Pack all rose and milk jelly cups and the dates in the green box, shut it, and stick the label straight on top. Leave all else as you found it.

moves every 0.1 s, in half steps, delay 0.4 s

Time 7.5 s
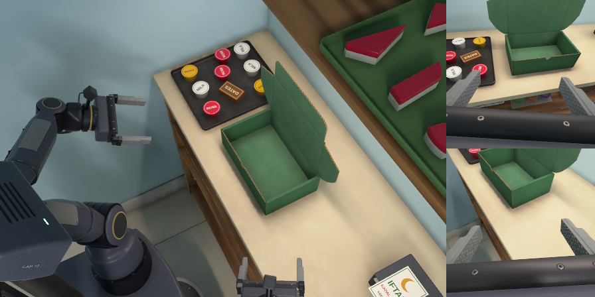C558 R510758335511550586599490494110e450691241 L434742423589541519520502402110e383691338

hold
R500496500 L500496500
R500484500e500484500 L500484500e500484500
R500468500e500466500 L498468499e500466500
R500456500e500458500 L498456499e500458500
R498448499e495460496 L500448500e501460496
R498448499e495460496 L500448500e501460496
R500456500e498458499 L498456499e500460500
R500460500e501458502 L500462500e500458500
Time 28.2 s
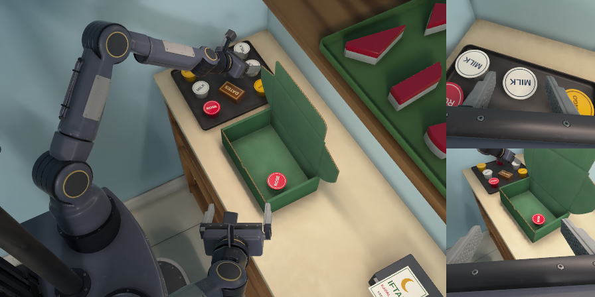C558 R493729355510550586599490494110e433663261 L503786508559562552566500425068e417698449

L499498498500500500483
hold
hold
hold
hold
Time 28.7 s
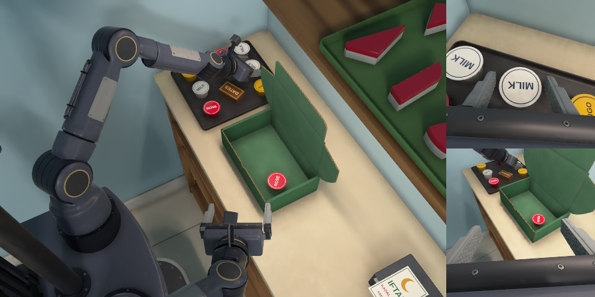C558 R493729355510550586599490494110e433663261 L506792510559562552566500425068e419704452

hold
L499472498
L499442498
L497416489500502500500
L493406475
L484422447500506500500
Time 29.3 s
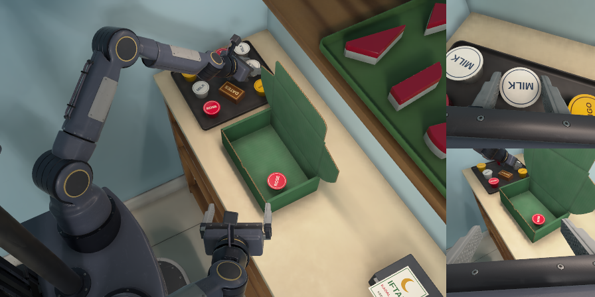C558 R493729355510550586599490494110e433663261 L506792511559562552566500425052e419704452

L477446422500508500500
L471472408500510500500
L473490400500512500500e442472499
L475498395500514500500
L481498396500514500500
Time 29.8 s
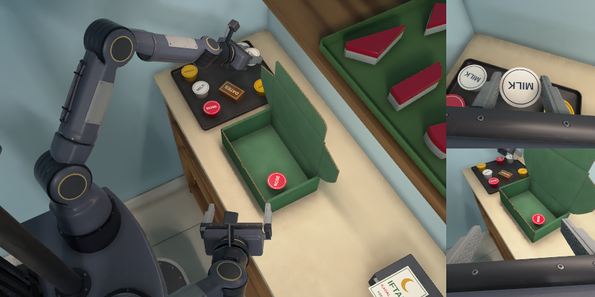C558 R493729355510550586599490494110e433663261 L505773505561562550564500423052e419687439

L490500395500514500500
L505500393500514500500
L523500396500512500500
L536498400500512500500
L549498404500514500500
